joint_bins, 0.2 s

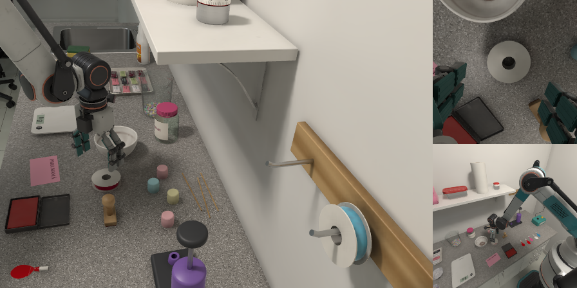R joints -31 55 154 0 90 -14, 555 322 101, 0 0 -100, 71 -71 0, 104. Torso joints 366. Camera 568 -532 738, 29 77 -57, 95 -29 9

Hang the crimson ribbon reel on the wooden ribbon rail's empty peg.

128 131 128 128 128 128 221 128
